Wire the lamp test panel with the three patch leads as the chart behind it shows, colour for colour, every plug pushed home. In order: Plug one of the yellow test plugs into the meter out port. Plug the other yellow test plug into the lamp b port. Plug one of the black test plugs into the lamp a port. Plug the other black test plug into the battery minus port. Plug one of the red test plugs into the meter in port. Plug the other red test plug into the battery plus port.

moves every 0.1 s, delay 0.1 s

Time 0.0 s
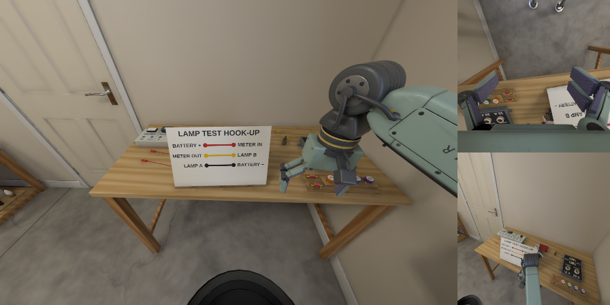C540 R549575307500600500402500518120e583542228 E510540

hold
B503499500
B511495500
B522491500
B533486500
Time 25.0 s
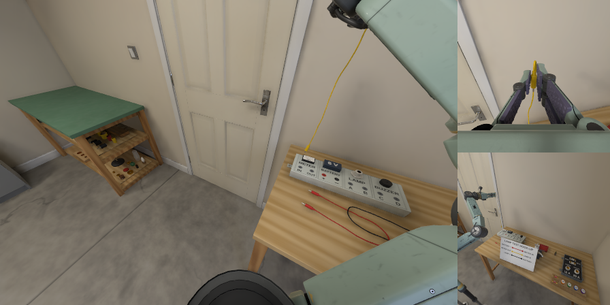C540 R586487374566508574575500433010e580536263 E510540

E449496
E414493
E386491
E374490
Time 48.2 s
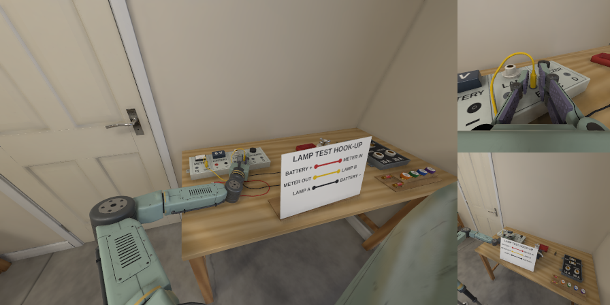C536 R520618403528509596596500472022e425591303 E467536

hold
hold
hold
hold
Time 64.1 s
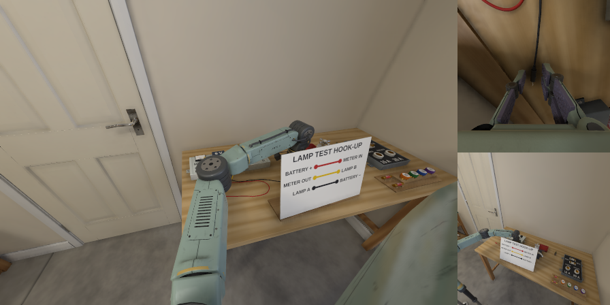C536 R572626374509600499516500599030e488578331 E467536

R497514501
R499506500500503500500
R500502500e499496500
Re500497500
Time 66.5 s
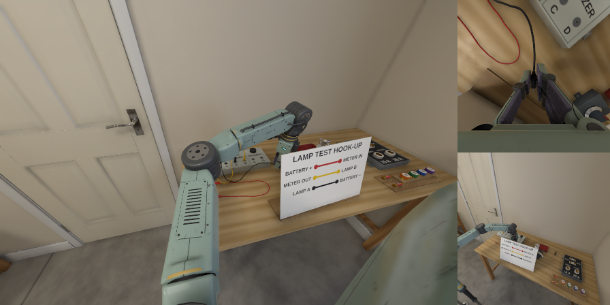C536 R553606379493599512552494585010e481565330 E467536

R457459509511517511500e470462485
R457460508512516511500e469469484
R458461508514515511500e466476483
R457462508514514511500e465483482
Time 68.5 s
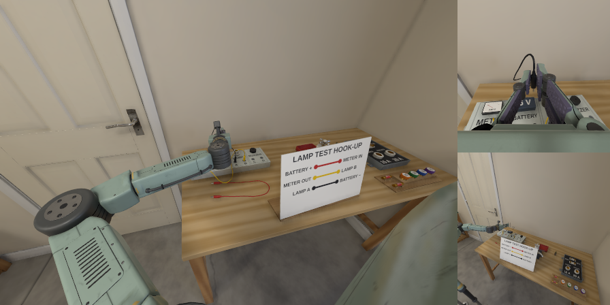C536 R490586404497520598599489505010e417574295 E467536

R512550483507505507500
R510546485506504506500
R508537490504503504500
R505529495502501503500
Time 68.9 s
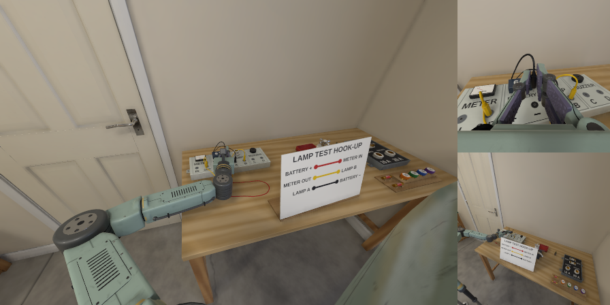C536 R495607397502510599600498499010e416590292 E467536

R501515498
R500506499
R500500500
hold
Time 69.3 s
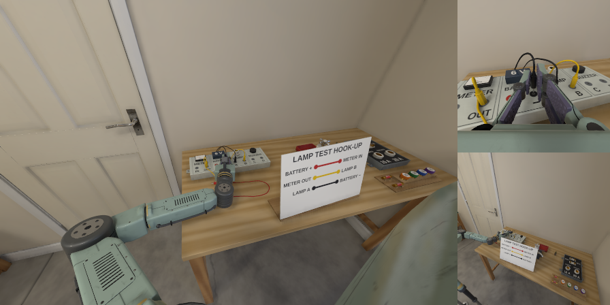C536 R496612396502509600600500498010e416596292 E467536

hold
hold
R500502501
R500504502
R500508502
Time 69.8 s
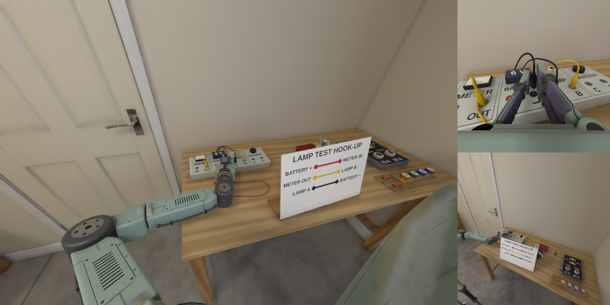C536 R496613397502509600600500498010e416596292 E467536

R500510501
hold
R500503500
R500502500500501500500
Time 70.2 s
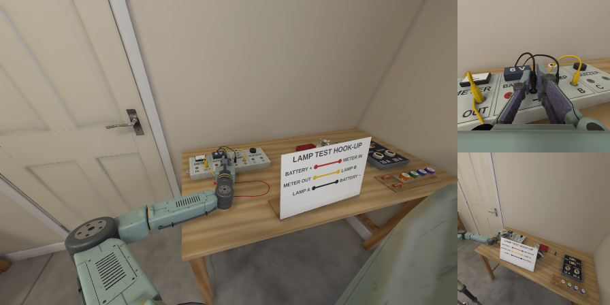C536 R496615397502509600600500498010e417598292 E467536

hold
hold
R500507500
R500511500
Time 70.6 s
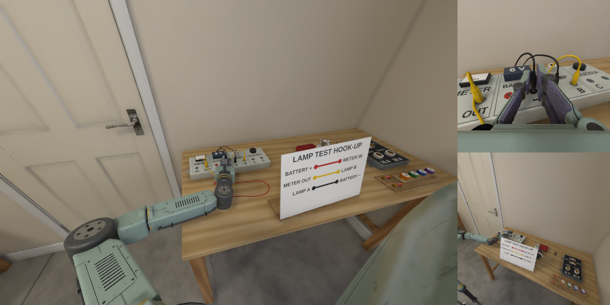C536 R496615397503508600600500497010e417598291 E467536

R500514500
R500515501
R500516501
R500518501
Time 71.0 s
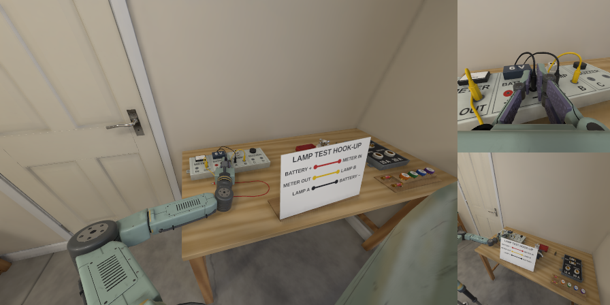C536 R496617398503506600600500497011e417601292 E467536

R500517500
R500511500
R500505500
R500500500
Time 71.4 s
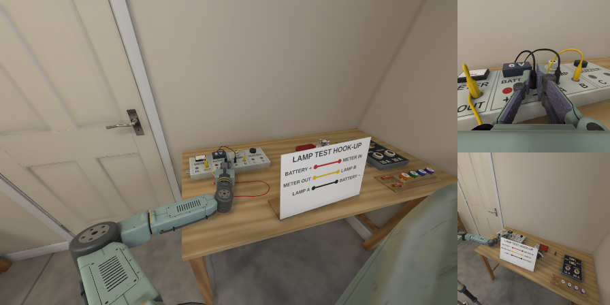C536 R496619398503506600600500497010e417602291 E467536

R500499500
hold
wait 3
R500499499
hold
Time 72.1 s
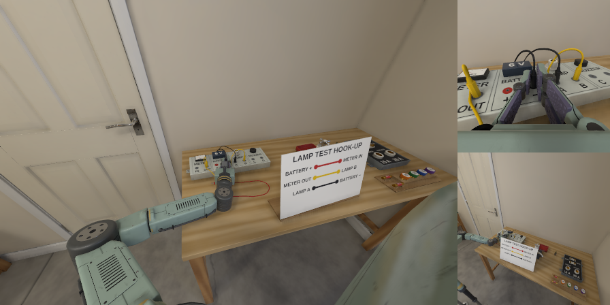C536 R496618397503509600600500497010e417600291 E467536

hold
R500499499500499500515
R500499498
R500500497500500500500
R500500496
R500497489
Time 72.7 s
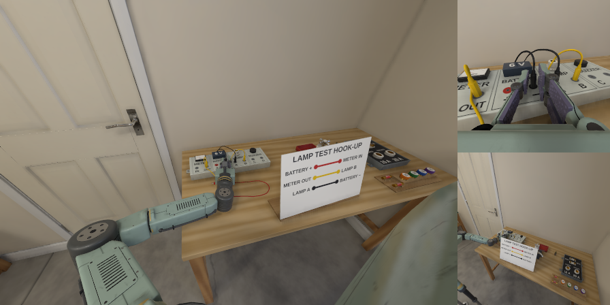C536 R496618397502509600600500498021e417600291 E467536

R499491480
R497480477505504502500
R495471481511508505500
R493474486515511506500e482493470
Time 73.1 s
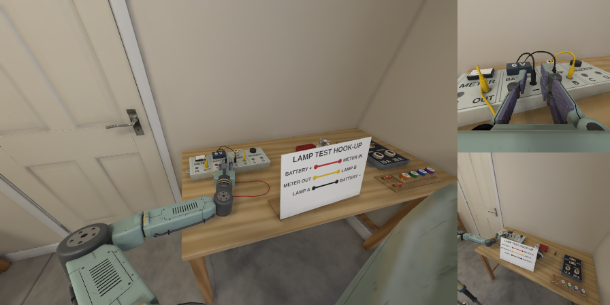C536 R496614390504506600600501496025e414598287 E467536

R494481489516513505500e485501468
R493487491514514504500
R492489491512515504500
R492491491509517504500
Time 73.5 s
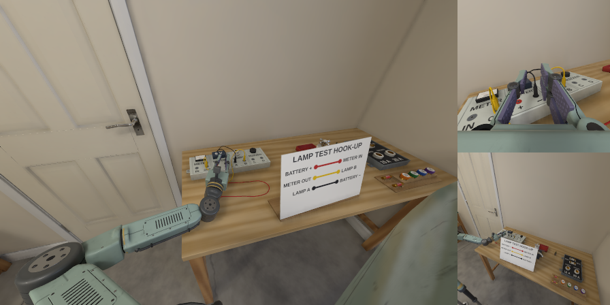C536 R493605385521486597597510480025e407598274 E467536

R492493492504517503500
R492495493499516504500
R493496494495515504500
R494498495491514505500
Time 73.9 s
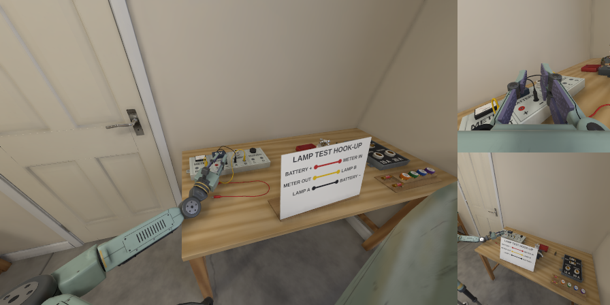C536 R490602381544482588589517459025e403601260 E467536

R494499496488513506500
R494500496487512508500
R494501495485512509500
R495502495483512511500
